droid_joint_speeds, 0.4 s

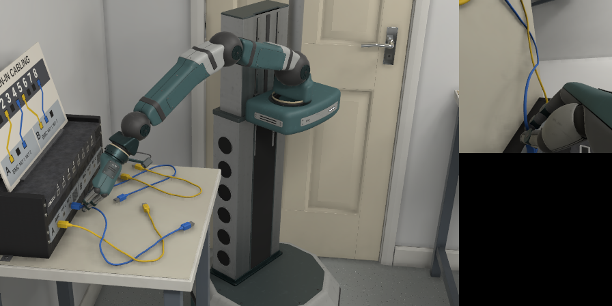R joints 91 61 57 12 -55, 23 -804 56, -50 -38 -77, 64 -77 -4, 0, tips 17 39 125, 18 52 126, 6 44 65. Torso joints 595. Base. Camera 1283 -1707 949, -59 68 -44, 75 66 1

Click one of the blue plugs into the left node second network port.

[0.03, 0.06, -0.12, 0.06, 0.00, 1.00, 0.000, 0.000, 0.000, 0.000, 0.000, 0.000, 0.000, 0.003, -0.002, 0.000, 0.000, 0.000, 0.002]
